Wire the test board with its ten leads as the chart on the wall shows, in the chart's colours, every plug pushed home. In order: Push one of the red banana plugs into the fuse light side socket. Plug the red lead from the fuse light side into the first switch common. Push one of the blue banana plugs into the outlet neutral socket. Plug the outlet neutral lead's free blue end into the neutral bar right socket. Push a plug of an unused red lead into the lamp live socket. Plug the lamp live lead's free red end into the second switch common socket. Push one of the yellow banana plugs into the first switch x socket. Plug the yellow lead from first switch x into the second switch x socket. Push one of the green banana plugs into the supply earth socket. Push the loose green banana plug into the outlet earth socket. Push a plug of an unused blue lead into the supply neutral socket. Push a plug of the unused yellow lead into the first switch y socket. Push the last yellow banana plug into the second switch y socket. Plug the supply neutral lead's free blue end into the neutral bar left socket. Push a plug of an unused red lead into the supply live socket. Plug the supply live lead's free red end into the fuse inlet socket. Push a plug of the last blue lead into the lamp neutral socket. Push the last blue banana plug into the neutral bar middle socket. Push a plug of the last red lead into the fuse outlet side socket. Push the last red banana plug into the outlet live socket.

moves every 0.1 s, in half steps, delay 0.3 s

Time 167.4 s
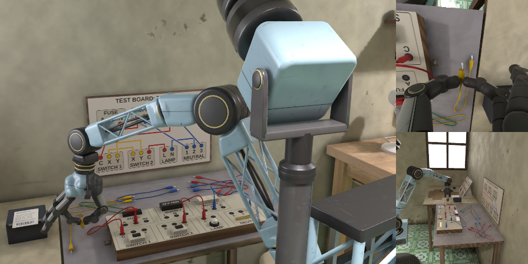C516 R410649524488599497406487467004t500484658i530608669m500511660r470608669e517549478

R525474576535502511500i500496502m500487493r500496502
R528490581539504512500t500509495i500496502m500486492r500495503
R530496587542504515500i500495502m500485491r500495502
R530502587545504515500i500495502r500495502
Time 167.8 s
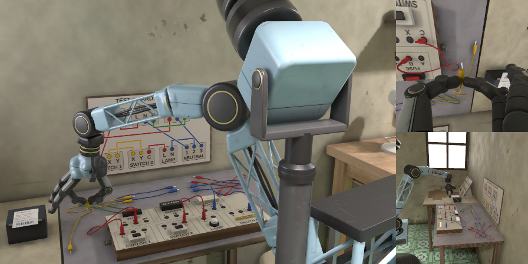C516 R413637534484598510406488467004t500484658i530603672m500511660r470603672e522546475

R533502587545502515500
R532510586541502514500t500509495i500497501r500498501
R528518579536502512500
R521530563527502508500
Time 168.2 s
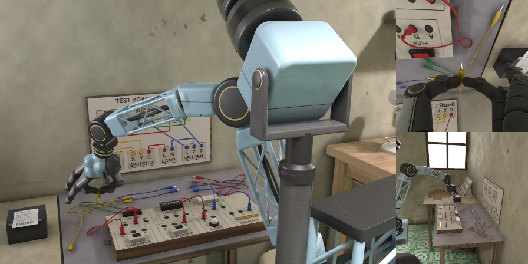C516 R419636552476590537406489467004t500484658i530597675m500511660r470597675e529542470

R516538543517502506500
R509546524
R504548510506500503500e486508508
R500548500e487508512
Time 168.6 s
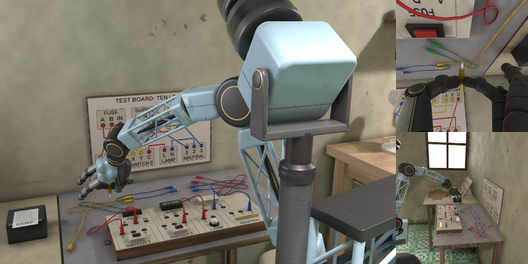C516 R424640567471578555407490465004t500484658i530595676m500511660r470596676e530541467

R501546499
R501538499
R500530500
R500516500
